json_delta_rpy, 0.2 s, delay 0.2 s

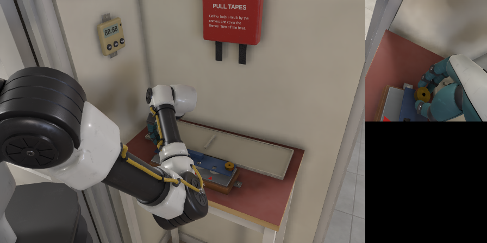R 480 -314 939, 1 0 -100, 78 62 0, 19, tips 15 29 124, 24 63 126, 6 63 125, -10 42 56, -22 42 51. Base. Camera -312 -335 1525, 84 -6 -54, -11 -99 -6

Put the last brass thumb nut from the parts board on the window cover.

{"arm": {"position": {"x": -0.1, "y": 0.2, "z": -2.0}, "grip": 0.05}}
